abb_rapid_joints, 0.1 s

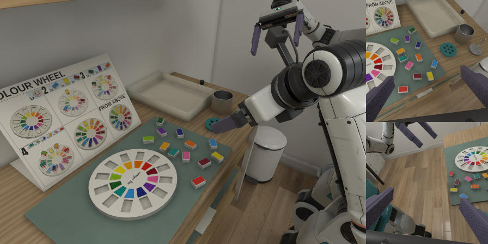R joints 61 36 -37 100 -63 89 -16, 400 -37 340, -27 81 -52, 90 2 -43, 128. L joints -16 51 57 139 -83 97 13, 341 333 285, 56 -41 -72, -34 -90 26, 128. Torso joints 391. Base. Camera 193 780 576, 46 -67 -58, -81 -59 4
T_ROB_R: MoveAbsJ [61.1,35.6,-37.0,100.0,-62.5,89.0,-15.6], vmax, fine, tool0;
T_ROB_R: g_MoveTo 128.0;
T_ROB_L: MoveAbsJ [-15.5,51.5,57.2,138.6,-82.8,97.2,12.6], vmax, fine, tool0;
T_ROB_L: g_MoveTo 128.0;
Set_torso [390.6];
Set_base [0.0,0.0,0.0];

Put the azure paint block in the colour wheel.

T_ROB_R: MoveAbsJ [60.9,35.6,-37.0,100.0,-62.6,89.0,-15.8], vmax, fine, tool0;
T_ROB_L: MoveAbsJ [-10.0,50.4,46.4,138.0,-89.0,98.3,19.7], vmax, fine, tool0;
Set_torso [391.8];
